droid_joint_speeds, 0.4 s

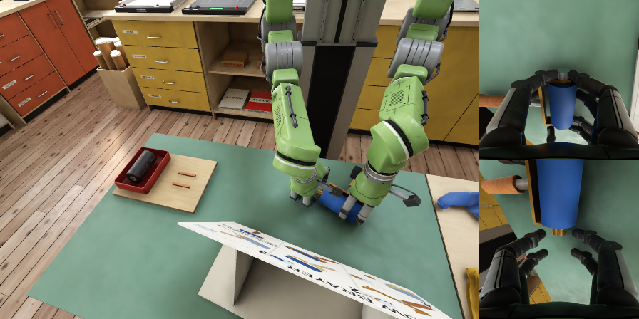R joints -11 1 75 13 72 -139 95, 453 -50 30, -39 24 -89, 78 -42 -46, 40, tips 19 -28 147, 18 28 147, -18 27 146, -18 -28 146. L joints -17 -10 82 24 141 117 -55, 510 65 34, 0 0 -100, 84 -54 0, 13, tips 19 21 146, 18 -8 146, -18 -38 146, -18 35 146. Torso joints 670. Base. Camera 884 -123 603, -65 -20 -73, -21 97 -8

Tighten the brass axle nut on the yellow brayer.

[0.11, -0.50, 0.52, 0.24, -0.19, -0.07, 0.03, 0.68, 0.000, 0.000, 0.000, 0.000, 0.000, 0.000, 0.000, 0.000, 0.000, 0.000, 0.000, 0.000, 0.00, 0.00, 0.00, 0.00, -0.01, 0.00, 0.01, 1.00, 0.000, 0.000, 0.000, 0.000, 0.000, 0.000, 0.000, 0.000, 0.000, 0.000, 0.000, 0.000, 0.000, 0.000, 0.000, 0.000]
